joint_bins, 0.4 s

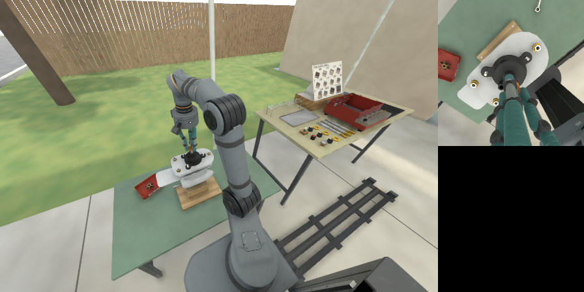R joints 19 -31 13 82 -31 101 -20, 539 16 391, 1 0 -100, 0 -100 0, 27. Torso joints 644. Base. Camera 14 131 865, 66 -34 -67, -45 -89 0

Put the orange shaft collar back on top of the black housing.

131 124 129 146 139 102 140 0 128 128 128 128
